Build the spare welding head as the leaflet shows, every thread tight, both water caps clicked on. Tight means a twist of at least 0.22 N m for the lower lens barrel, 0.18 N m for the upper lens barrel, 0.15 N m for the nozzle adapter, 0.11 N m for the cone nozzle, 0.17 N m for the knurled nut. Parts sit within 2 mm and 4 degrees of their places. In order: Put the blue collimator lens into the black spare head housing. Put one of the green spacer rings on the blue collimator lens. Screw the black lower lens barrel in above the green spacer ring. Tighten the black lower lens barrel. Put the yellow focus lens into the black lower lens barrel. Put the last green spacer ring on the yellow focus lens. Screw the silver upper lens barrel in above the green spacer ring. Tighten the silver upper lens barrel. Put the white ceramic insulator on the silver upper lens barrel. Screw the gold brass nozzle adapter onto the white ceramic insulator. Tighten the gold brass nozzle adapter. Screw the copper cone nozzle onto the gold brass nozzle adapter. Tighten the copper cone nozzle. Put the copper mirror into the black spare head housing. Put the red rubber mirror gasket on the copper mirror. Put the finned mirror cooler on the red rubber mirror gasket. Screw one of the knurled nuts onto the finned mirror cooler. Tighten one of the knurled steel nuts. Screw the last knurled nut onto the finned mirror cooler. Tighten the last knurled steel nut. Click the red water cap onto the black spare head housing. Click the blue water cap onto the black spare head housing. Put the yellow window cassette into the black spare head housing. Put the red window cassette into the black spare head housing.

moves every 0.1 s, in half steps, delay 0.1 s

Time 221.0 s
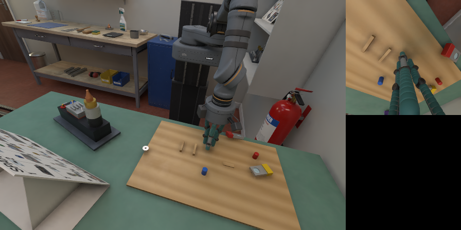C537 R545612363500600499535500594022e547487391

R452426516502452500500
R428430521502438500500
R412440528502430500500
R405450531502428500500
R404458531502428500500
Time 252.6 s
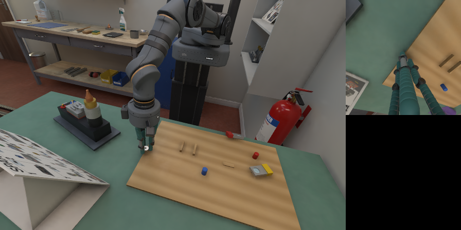C537 R483615355500600500549500587022e509504393

R500500500500500500504
hold
hold
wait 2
R503482505
R503462515500496500500
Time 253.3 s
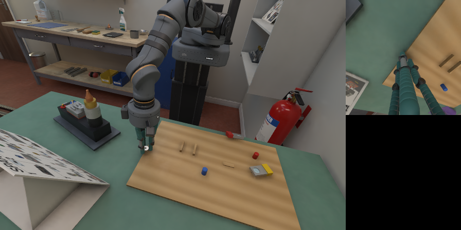C537 R483615355500600500549500587022e509504393

R496444540500476500500
R482436564500454500500
R462438574502442498500
R444444572502436498500
R429450567502432498500
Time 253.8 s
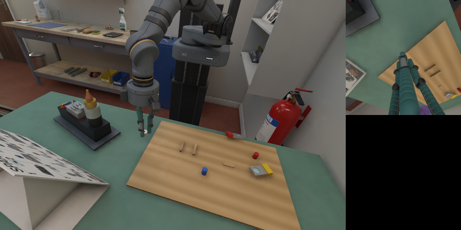C537 R479601367499600499522501598022e508489402

R421454565502432500500
R417460562502434500500
R412462557502432500500
R409466552502432500500
R408470548502434500500
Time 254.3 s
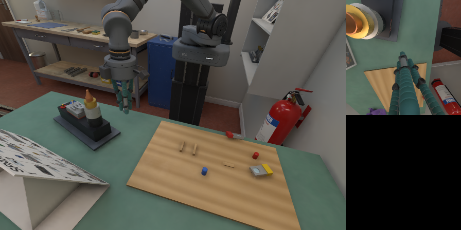C537 R458589383500600499460501592022e495479413

R406474546502434500500
R403474543500434500500
R399478540500434500500
R398484536500434500500
R398490527500434500500
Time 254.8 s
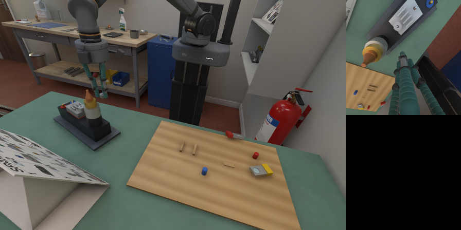C537 R432581395500600500414500551022e477479419

R396494519498434502500
R399506503498436502500
R410516491498442502500
R439522479500462502500
R466520476500484502500
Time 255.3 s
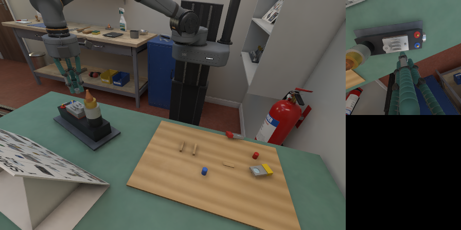C537 R405581398501600501400501494022e455489423

R489512483497496503500
R497502493
hold
R500498500500500500500
R500502500
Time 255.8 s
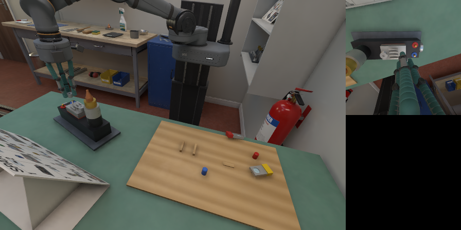C537 R401584395500600500401500487022e451494422

R500512500
R500522500
R500524500e497522493
R498520500
R500514498
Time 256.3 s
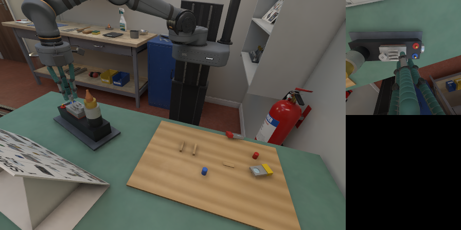C537 R401588395500600500401500487022e451497421

R500510500
R500506500
hold
hold
hold
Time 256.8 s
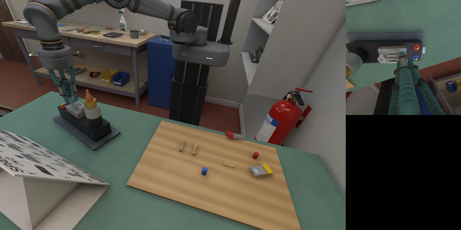C537 R401590395500600500401500487022e451498421

R500506500
R500512500
R500512500
R500508500
R500504500
hold
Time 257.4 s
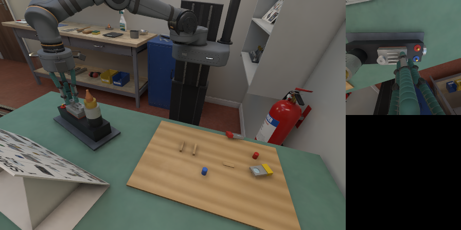C537 R401592395500600500401500487022e450499421

hold
R500502500500544500500
R500502500500588500500
R500502500500606500500
R500502500500606500500
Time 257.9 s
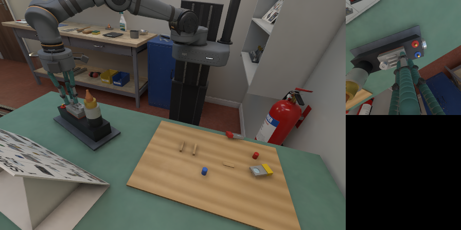C537 R401592395500600500404500528022e451500421

R500502500500606500500
R500502500500606500500e505520497
R500502500498606500500
R500502500498606500500
R498502498500606500500
